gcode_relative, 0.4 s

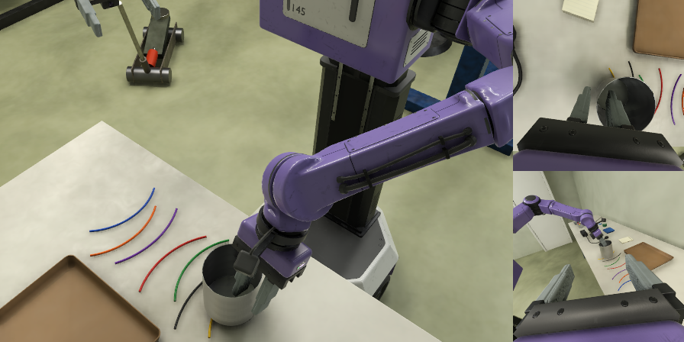R 439 -204 299, 34 91 -26, 94 -35 0, 94. L 618 216 82, 35 -9 -93, -9 -99 7, 30. Camera 892 449 742, -53 -43 -74, -63 78 0

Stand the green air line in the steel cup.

T2 G91 G1 X0.0 Y0.0 Z0.0 A0.0 B0.0 C0.0 S2.6
